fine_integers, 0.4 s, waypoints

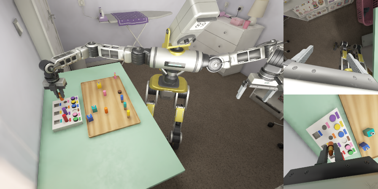R 287 -665 135, 0 0 -100, -24 97 0, 19. L 282 372 297, 0 0 -100, 0 -100 0, 110. Base. Camera 892 -83 781, -74 -10 -67, -15 99 3
28677,-66501,13537,-3851,31168,2,1909,28222,37219,29697,-31416,1,-2,11000,0,0,0

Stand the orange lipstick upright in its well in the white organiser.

28794,-66460,8898,-3850,31177,-26,25,28230,37222,29691,-31415,1,1,11000,4,-1,-1
